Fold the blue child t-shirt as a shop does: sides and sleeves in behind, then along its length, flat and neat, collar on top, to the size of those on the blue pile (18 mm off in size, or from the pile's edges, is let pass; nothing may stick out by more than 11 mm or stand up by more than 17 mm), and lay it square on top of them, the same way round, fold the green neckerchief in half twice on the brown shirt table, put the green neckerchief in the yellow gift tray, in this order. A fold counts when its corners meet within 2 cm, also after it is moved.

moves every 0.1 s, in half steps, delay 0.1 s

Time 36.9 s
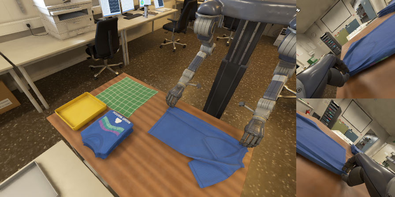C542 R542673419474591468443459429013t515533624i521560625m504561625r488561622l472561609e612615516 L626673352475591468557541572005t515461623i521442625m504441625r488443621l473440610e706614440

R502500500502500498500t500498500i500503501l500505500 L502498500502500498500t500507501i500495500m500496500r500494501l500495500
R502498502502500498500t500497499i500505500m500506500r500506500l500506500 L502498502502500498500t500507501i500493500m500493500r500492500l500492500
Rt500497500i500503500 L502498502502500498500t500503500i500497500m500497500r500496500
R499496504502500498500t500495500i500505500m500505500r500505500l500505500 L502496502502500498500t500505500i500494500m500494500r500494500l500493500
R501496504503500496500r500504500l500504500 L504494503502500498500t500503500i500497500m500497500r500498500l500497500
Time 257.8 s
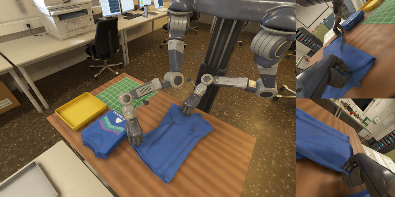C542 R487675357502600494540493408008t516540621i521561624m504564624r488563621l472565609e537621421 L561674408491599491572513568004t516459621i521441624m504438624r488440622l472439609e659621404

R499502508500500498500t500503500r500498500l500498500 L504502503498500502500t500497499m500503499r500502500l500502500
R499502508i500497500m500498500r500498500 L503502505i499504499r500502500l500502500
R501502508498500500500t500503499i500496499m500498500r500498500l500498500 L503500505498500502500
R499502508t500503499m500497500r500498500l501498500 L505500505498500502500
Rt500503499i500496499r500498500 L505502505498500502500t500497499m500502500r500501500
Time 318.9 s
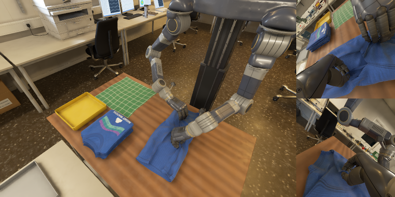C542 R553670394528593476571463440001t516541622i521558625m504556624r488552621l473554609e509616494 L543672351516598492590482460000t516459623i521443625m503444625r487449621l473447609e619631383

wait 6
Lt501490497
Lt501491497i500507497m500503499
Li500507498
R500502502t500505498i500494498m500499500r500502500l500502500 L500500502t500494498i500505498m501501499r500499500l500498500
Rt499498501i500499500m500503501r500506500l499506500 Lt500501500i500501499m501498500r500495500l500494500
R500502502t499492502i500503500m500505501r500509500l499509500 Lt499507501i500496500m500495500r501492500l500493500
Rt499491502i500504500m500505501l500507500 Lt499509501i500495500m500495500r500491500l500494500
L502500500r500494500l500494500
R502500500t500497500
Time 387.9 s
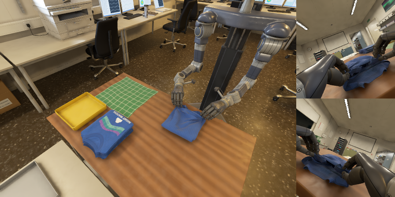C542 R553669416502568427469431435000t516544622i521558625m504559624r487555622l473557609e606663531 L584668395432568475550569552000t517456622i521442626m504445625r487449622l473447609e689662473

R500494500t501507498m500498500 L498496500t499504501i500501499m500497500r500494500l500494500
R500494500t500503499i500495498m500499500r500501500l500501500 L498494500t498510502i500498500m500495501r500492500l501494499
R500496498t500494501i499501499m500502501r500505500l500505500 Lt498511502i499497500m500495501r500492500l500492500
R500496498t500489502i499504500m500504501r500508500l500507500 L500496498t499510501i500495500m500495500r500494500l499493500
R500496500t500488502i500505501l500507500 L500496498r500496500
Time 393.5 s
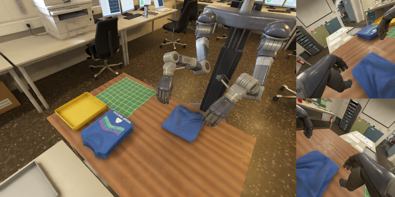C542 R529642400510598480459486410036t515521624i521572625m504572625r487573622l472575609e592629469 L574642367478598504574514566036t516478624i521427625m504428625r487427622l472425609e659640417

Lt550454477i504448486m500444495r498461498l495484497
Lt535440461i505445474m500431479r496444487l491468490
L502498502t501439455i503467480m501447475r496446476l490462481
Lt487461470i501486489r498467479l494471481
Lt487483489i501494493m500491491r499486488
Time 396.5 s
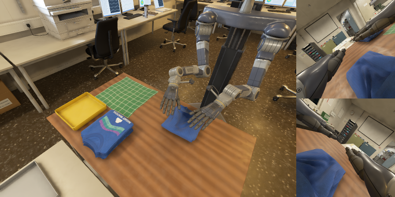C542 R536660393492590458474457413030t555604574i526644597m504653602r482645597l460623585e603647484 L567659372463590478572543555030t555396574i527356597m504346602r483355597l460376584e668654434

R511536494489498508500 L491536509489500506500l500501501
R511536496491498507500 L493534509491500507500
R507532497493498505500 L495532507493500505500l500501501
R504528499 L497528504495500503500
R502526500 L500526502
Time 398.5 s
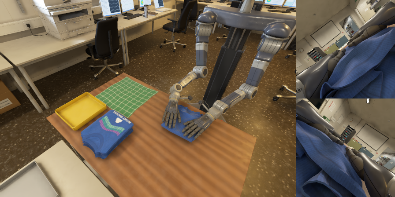C542 R538686391487586450479449417030t555604574i526644597m504653602r482645597l460623585e602653493 L564686373458586470569551550030t555396574i527356597m504346602r483355597l460377585e671658442

R502512502 L502512502
R500510502 L500512502
R500510502 L500510502
R502508502 L500506500
R502506502 L502504500
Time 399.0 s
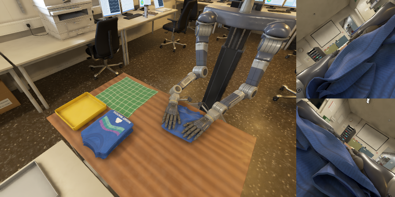C542 R538689391487586450479449417030t555604574i526644597m504653602r483645597l460623585e601653494 L564689373458586470569551550030t555396574i527356597m504346602r483355597l460377585e671658442

L502504502
R500502500 Lt501500500
hold
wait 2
R502502502t499500500 L500502500
R502504502t498500501 L500504500
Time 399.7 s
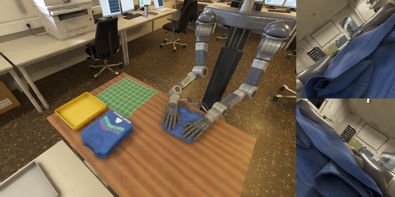C542 R538689391488586450479449417030t555604574i526644597m504653602r483645597l460623585e601653493 L564689373458586470569551550030t556396574i527356597m504346602r483355597l460377585e671658442

R502506500t497501501 L500506502t499500501
R500508500t496501501 L502506502
Rt497501500 L502508500
R502508502t499500500
hold
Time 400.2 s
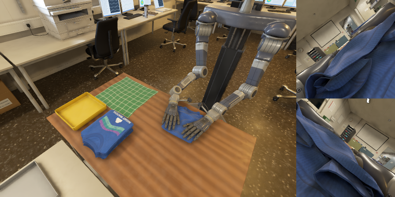C542 R538690391488586450479449417028t551605574i526644597m504653602r483645597l460623585e601653493 L564690373458586470569552550030t556396575i527356597m504346602r483355597l460377585e671658442

hold
Rt499500500
Lm500501501
hold
Rt499501500
Rr500500501 Lm501500500
Rt501500500
R500506502t502499500
Rr499500500 Lt501500500
Rr499501499
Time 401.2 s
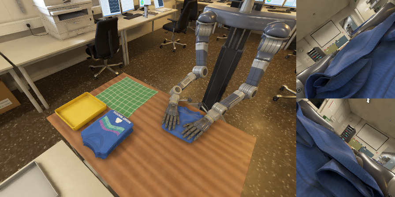C542 R538690391487586451479449417028t551605574i526644597m504653602r482646597l460623585e601653493 L564690373458586470569551550030t556396575i527356597m505347602r483355597l460377585e670658442

Rt500500501 Lt501500500
Rt499500500r500500499
Rt500499500r500500499 Lm499500500
Rt500499500r500500499 L502506502500500498500t499500500
R501506504502498500500t499500500r500501498 L502506502501500496500
R503506505504498499500t499501500r500501497 L502506502503500494500t499500500
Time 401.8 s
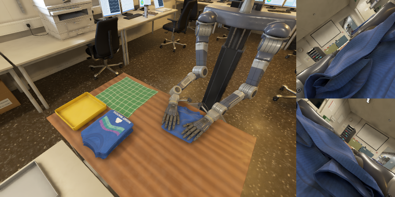C542 R538690391488586451479449417029t550605574i526644597m504653602r482644599l460623585e601653493 L564690373459586470570551551030t555396574i527356597m504346602r483355597l460377585e670658441

R503506505504500499500r500502496 L503504505
R501506504504500501500r500503494 L503504505501500496500
Rr500504493 Lt501500500
Rt501500500r500504492
Rt501499501r500505491 L500504502500500500500m500501501
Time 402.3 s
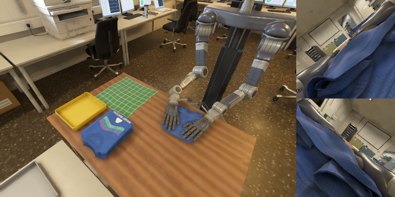C542 R539690391488588454479452415028t550606574i526644597m504653602r482646597l460623585e601652493 L565690373461588472571548551029t555396574i527356597m504346602r483355597l460377585e670658441

Rt501499501i501499500r500502495 Lr499501501
R501504504r500498503 L502504502
R503504505500500500500r500495508 L503504505
R507504509 L505504507t501501501m501501500
R508504513r500498503 L508504511
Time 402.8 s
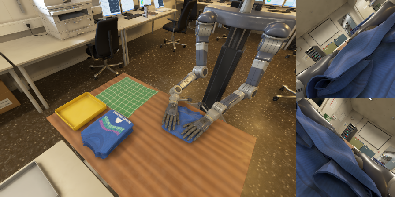C542 R539690392488588454478452415028t550605575i527643597m504653602r482646596l460623585e602653494 L565690374461588472571548551029t555396574i527356597m504347602r482355597l460377585e671658442

R512504516 L512504516500502498500t501501501m501500500
R515504519500502500500 L514504516m500500501r500500501
R517504519 L513504518500502500500m500500501
R517504519i499500500 L515504519
R515506521500500502500 L515504519500502500500r501502502
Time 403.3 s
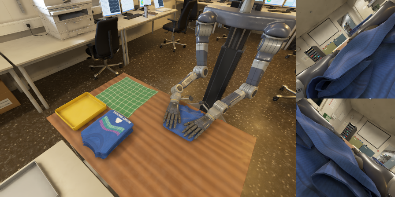C542 R542690396488588454477453415028t550605575i527643596m504653602r482645597l460623585e604655498 L568690377461588473572548551030t556396575i527356597m505347602r482354597l460377585e674659445

R515506521 L513504518m499500500
R513504518500502500500t500500499 L512504516r501501500
R514504516 L512504514498502500500
R510504514 L510506512
R509504509t500501500 L507504509
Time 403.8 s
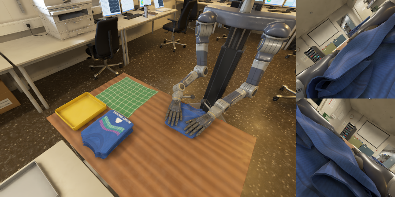C542 R545690400488588454476453415028t550605574i526643596m504653601r482645597l460623585e606658504 L571690381460588473572548550030t556396575i527356597m504347602r483356598l460377585e677661449

L503504507
Rt500500501r501500501 Lr499500500
R501504504
Rt501499501i501500501 Lt500500499
Rr500500499
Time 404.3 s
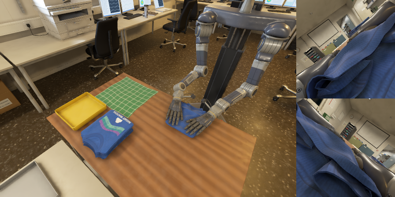C542 R545690401487588454476453415028t550606574i526643596m504653601r483646597l460623585e607658505 L571690382460588473572548550030t556396575i527356597m504347602r482355597l460377585e677661449

Rt503498500
Lt501500500m501500500r500500501
hold
Rt499500500r499501498
Rt497501501i499500500 Lt501501501
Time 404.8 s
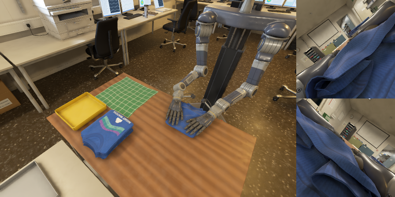C542 R545690401488588454476452415029t551605574i527644597m504653601r483644599l460623585e607658505 L571690382460588473572548550029t556396574i527356597m505347602r482355597l460377585e677661449

Rr499501497
Ri499499500r499502496
Rt501500500i500499500r499502495 L502504502r501500500
Rr500504493
Rr500504492
Rt501500500r501500500
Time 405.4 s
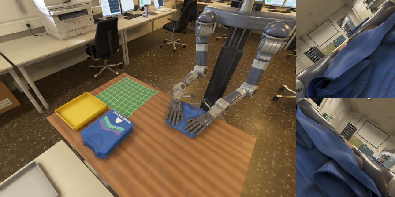C542 R546691401488588454476453415028t551605574i526643596m504653601r482648592l460623585e607658505 L571690382460588473572548550030t556396574i527356597m505347602r483355597l460377585e677661449

Rr500498504 Lr500501501
Rr500496507 Lt500500501
Ri501500501m500500501r500498503
hold
Rt500499500 Lt498500500
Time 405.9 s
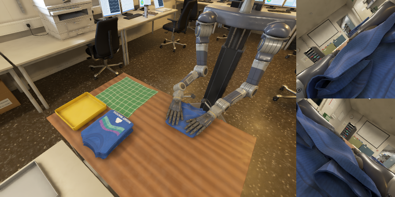C542 R546690401487588454476453415029t552605574i527644596m504654602r482645597l460623585e607658505 L571690382460588473572548550030t556397575i527356597m505347602r483355598l460377585e677661449

Rr500500501 Lt497499500
Rt501499500 Lt496498500r499501500
Rt499500500r500499501 Lt494498500
Rt498501500r500500499 Lt499500500
Ri499500500m500499500r500500499 Lt502501500
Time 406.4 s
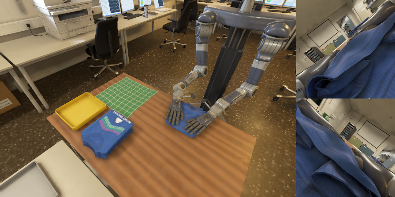C542 R545690401488588454476453415028t550605574i527644597m504654602r482645597l460623585e607658505 L571690382460588473572548549028t551395574i527356597m505347602r482356597l460377585e677661449

Lt506502500
Rt501500500r500499501 Lr500499500
Lt504501500
Rt501499501 Lt503501500
Ri500499501
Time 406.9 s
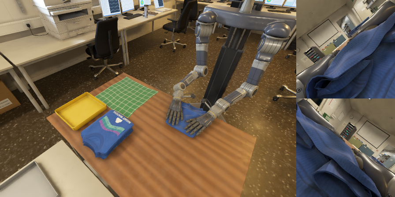C542 R545690401488588454476453415028t551605575i526643597m504653602r482645597l460623585e607658505 L571690382460588473572548550031t558397574i527356597m505347602r482355597l460377585e677661449

Lt503501500
Rm501500500 Lr501501501
hold
Rr500500501 Lt499500500
hold
Ri501500500m499500500 Lt499500500
Lt499500500r500501501
Rt500500499
hold
R503504505t500501500r500499500 L503504505t501500501r499500500
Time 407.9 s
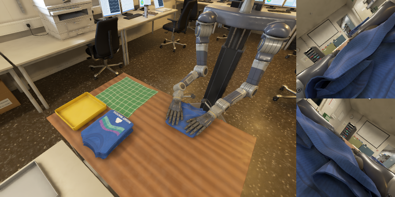C542 R545690401488588454476453415028t550605574i527643597m504653601r482645597l460623585e607658505 L571690382460588473572548550030t555396574i527356597m505347602r483356598l460377585e677661449

R507504507t499501500 L507504509
R508504511t501500500 L508504511500502498500
R512504516500502502500t501499500i499500500 L510504514
R513504518 L512504516
R517504521t502499501 L515504519m499500500
